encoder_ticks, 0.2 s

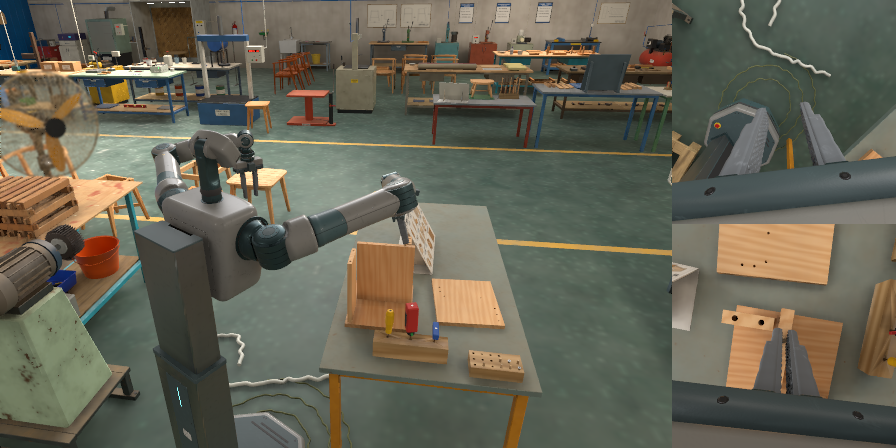R joints 104 30 -115 77 -89 79 -75, 752 -290 326, 13 -22 -97, -87 -50 -1, 6. L joints 107 64 -96 104 -81 97 115, 556 420 416, 0 0 -100, 96 -26 0, 42. Torso joints 816. Base. Camera -733 -1131 1220, 70 57 -44, 63 -78 -1
3230,2393,741,2921,1036,2947,1197,6,3263,2777,956,3236,1132,3152,3359,42,816,0,0,2048

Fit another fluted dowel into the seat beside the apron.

3219,2391,739,2917,1033,2940,1197,0,3263,2776,956,3234,1132,3153,3358,42,816,0,0,2048
